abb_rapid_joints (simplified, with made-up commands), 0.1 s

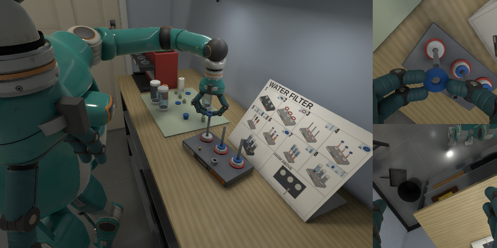R joints 101 109 -51 132 129 -104 -35, 260 -320 350, 0 0 -100, 0 100 0, 126, tips 0 -75 146, 12 74 147, -12 74 147. L joints 84 63 -60 103 -90 94 40, 476 206 162, 0 -1 -100, 95 -30 1, 21, tips 0 22 130, 12 -18 130, -12 -15 130. Torso joints 467. Base. Camera 398 -478 571, -1 83 -56, 100 4 5
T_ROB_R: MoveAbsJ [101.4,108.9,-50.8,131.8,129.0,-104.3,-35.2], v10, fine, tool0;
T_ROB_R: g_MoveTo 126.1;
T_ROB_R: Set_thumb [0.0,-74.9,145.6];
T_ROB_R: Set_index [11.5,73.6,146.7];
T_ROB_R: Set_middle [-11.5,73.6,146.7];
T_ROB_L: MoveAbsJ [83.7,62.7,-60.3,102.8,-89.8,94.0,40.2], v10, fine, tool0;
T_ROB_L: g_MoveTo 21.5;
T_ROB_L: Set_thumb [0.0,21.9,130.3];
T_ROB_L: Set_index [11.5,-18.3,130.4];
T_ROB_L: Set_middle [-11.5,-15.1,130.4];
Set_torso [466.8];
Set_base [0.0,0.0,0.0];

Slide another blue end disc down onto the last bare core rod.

T_ROB_L: MoveAbsJ [83.4,63.1,-60.3,102.4,-89.8,93.9,39.4], v40, fine, tool0;
T_ROB_L: g_MoveTo 6.4;
T_ROB_L: Set_thumb [0.0,17.6,128.2];
T_ROB_L: Set_index [11.5,-14.5,128.7];
T_ROB_L: Set_middle [-11.5,-12.2,128.8];
